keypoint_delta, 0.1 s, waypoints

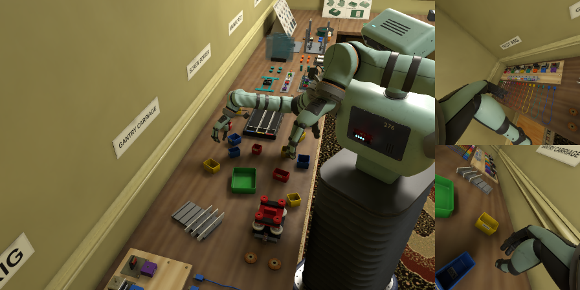R -25 900 1264, -2 100 -5, -86 -5 -51, 16, tips 12 25 105, 20 53 105, 5 54 105. L 180 471 633, 1 100 0, 76 0 65, 81, tips 13 10 103, 18 -89 104, 3 -90 105. Base. Camera 985, -3 59 81, 100 4 0

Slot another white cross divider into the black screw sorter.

R484501443506499498493500504t500500500i500501501m500500500 L501500500500500500500500500 B500500500
